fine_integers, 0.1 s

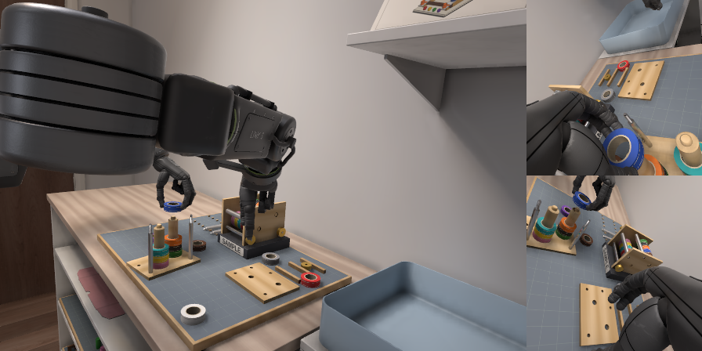R 409 -324 190, 0 0 -100, 62 78 0, 53, tips 12 6 105, 20 72 105, 6 72 105, -8 34 55, -18 33 50. L 422 -31 156, -12 -12 -98, -73 69 0, 38, tips 13 -13 104, 20 -63 105, 6 -64 105, -8 -35 47, -18 -35 43. Base. Camera 19 -768 401, 67 71 -20, 73 -68 6
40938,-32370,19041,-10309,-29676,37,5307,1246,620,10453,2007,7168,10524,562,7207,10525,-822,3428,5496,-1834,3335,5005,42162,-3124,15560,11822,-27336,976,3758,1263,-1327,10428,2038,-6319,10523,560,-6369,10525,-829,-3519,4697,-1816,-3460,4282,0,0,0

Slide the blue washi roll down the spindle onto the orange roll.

40934,-32352,19050,-10309,-29677,39,5333,1257,556,10451,2004,7185,10524,559,7223,10527,-826,3448,5500,-1811,3339,4974,42177,-3106,14301,11821,-27342,979,2317,1333,-2526,10246,1975,-5718,10493,545,-5748,10388,-837,-3537,4671,-1787,-3461,4281,-1,1,1
